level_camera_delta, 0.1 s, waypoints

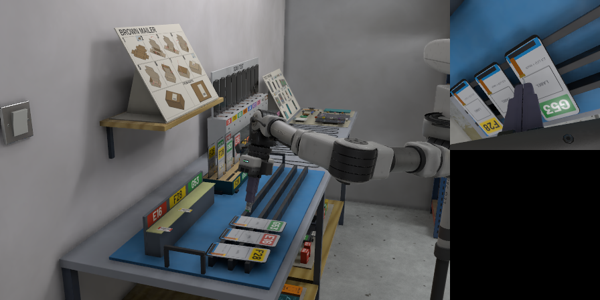R 68 518 1261, -19 96 -21, 60 29 75, 0. Camera 632, 0 28 96, 100 1 0

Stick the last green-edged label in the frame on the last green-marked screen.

R510505489502481497500
